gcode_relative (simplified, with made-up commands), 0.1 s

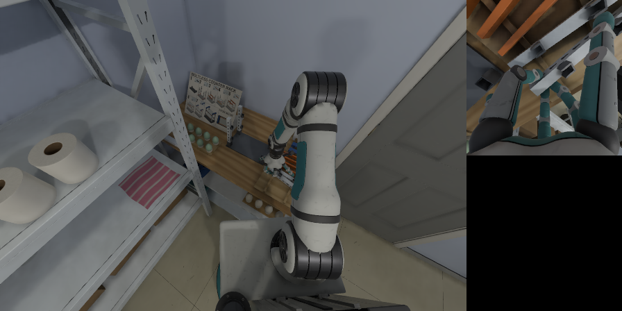R 498 -72 73, -6 -9 -99, -77 63 -1, 18, tips 0 -18 147, 102 -33 139, 9 14 146, -8 14 146, -102 -33 139. Base. Camera 15 182 952, 57 -3 -82, -6 -100 0

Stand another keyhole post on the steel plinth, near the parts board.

G91 G1 X-3.8 Y-4.9 Z13.6 A-0.4 B0.4 C0.0 S2.6
